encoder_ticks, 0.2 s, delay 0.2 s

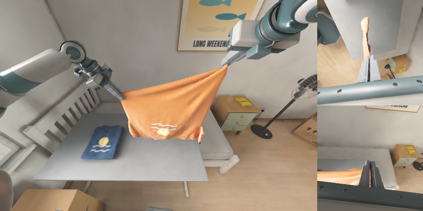R joints 123 47 -81 130 79 -95 -97, 567 -206 790, 77 0 -64, -3 -100 -3, 5. L joints 88 59 -68 113 103 -83 148, 570 245 591, 18 -42 -89, 98 8 16, 3. Torso joints 926. Base. Camera 136 9 920, 76 7 -65, 9 -100 0
3453,2588,1128,3524,2948,969,948,5,3053,2721,1278,3336,3220,1102,3733,3,926,0,0,2048

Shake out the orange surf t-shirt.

3450,2574,1128,3462,2940,977,899,3,3070,2690,1282,3275,3224,1078,3709,0,925,0,0,2048
